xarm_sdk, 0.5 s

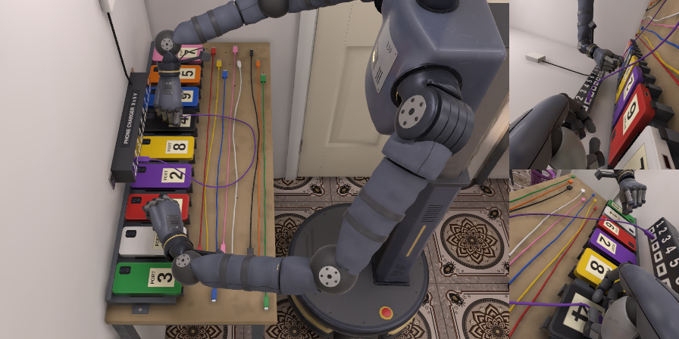R 614 -138 48, -4 1 -100, 3 100 0, 1, tips 17 35 107, 18 59 108, 6 43 74, -10 40 66, -22 39 60. L 632 195 80, 64 -42 -64, 2 85 -53, 1, tips 17 -35 106, 18 -58 108, 6 -43 74, -10 -40 66, -21 -39 59. Base. Camera 368 805 1144, 2 -58 -82, -100 -3 0
right.set_servo_cartesian([613.8, -137.8, 47.8, 179.8, -2.4, 178.2])
right.set_gripper_position(7)
right.move_thumb(17.3, 35.2, 106.9)
right.move_index(18.3, 59.0, 108.2)
right.move_middle(6.5, 43.1, 73.9)
right.move_ring(-10.0, 40.3, 66.0)
right.move_little(-21.5, 39.2, 59.8)
left.set_servo_cartesian([631.7, 195.5, 80.1, -140.3, 33.6, -156.7])
left.set_gripper_position(5)
left.move_thumb(17.2, -35.3, 106.2)
left.move_index(18.3, -58.3, 107.8)
left.move_middle(5.8, -43.4, 73.8)
left.move_ring(-10.0, -40.1, 65.8)
left.move_little(-21.4, -38.8, 59.1)
base.move(0.0, 0.0, 0.0)

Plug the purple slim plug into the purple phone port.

right.set_servo_cartesian([610.9, -134.1, 30.1, 179.7, -3.0, 179.8])
right.set_gripper_position(20)
right.move_thumb(17.2, 32.8, 106.8)
right.move_index(17.9, 60.8, 108.1)
right.move_middle(6.4, 43.1, 74.0)
right.move_little(-21.4, 39.2, 59.9)
left.set_servo_cartesian([631.3, 195.6, 80.3, -140.3, 33.6, -156.7])
left.set_gripper_position(4)
left.move_thumb(17.3, -35.4, 106.2)
left.move_index(18.2, -58.0, 107.6)
left.move_middle(5.7, -43.5, 73.9)
left.move_ring(-10.1, -40.2, 65.7)
left.move_little(-21.1, -38.9, 59.2)
base.move(0.2, 0.0, 0.0)
